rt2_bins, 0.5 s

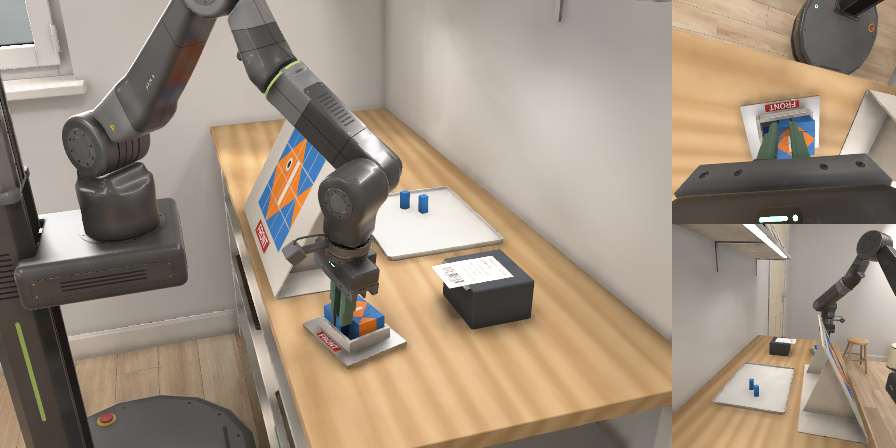R 393 -418 62, -5 19 -98, -28 94 19, 15. Base. Camera 163 -1298 650, 23 87 -43, 96 -27 -3

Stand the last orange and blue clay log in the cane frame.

0 128 127 126 128 128 126 182 128 128 128
